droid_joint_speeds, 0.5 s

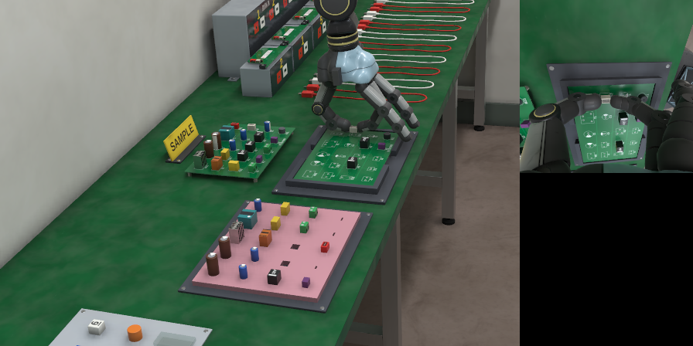R joints 29 41 26 116 -34 35 -167, 616 -88 15, -8 -2 -100, -99 -15 8, 13, tips 0 -20 157, 30 113 166, 0 16 160, -30 113 166. Torso joints 474. Camera -110 1329 736, 50 -74 -45, -85 -52 -9

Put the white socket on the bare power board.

[0.08, 0.04, 0.09, -0.01, -0.08, 0.03, 0.07, 0.94, 0.000, 0.000, 0.000, 0.000, 0.000, 0.000, 0.000, 0.000, 0.000, 0.000, 0.000, 0.000, 0.000]
